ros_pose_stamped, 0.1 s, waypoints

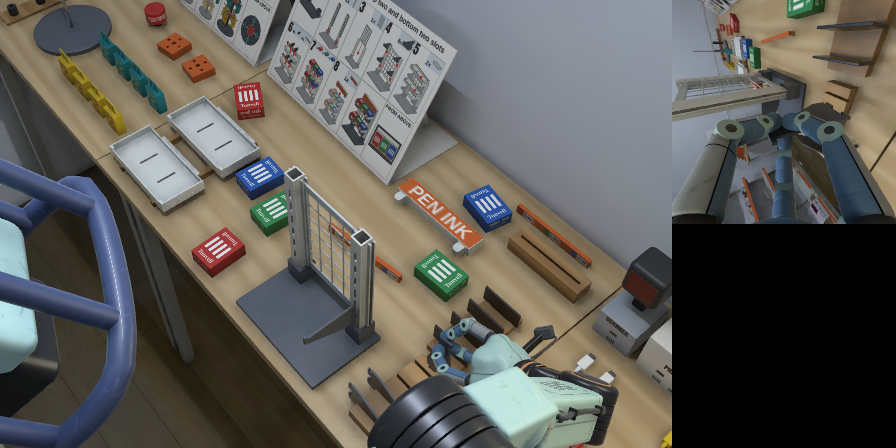R 538 182 1002, -1 85 -52, -47 -47 -75, 4, tips 0 -11 146, 7 2 146, -10 7 147. Base. Camera 36 -184 2062, 39 48 -79, 77 -64 -1
pose: {position: {x: 0.5376, y: 0.1821, z: 1.0017}, orientation: {x: -0.848, y: 0.207, z: 0.123, w: 0.472}}
gripper: {position: 0.0044}
thumb: {thumb_x: 0.0000, thumb_y: -0.0111, thumb_z: 0.1461}
index: {index_x: 0.0068, index_y: 0.0024, index_z: 0.1459}
middle: {middle_x: -0.0104, middle_y: 0.0066, middle_z: 0.1467}
base: {forward: 0.0000, left: 0.0000, turn_left: 0.000}

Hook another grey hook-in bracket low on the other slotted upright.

pose: {position: {x: 0.5267, y: 0.1908, z: 1.0082}, orientation: {x: -0.867, y: 0.179, z: 0.116, w: 0.451}}
gripper: {position: 0.0000}
thumb: {thumb_x: 0.0000, thumb_y: 0.0014, thumb_z: 0.1388}
index: {index_x: -0.0099, index_y: -0.0055, index_z: 0.1340}
middle: {middle_x: 0.0074, middle_y: -0.0042, middle_z: 0.1348}
base: {forward: 0.0004, left: 0.0004, turn_left: 0.000}
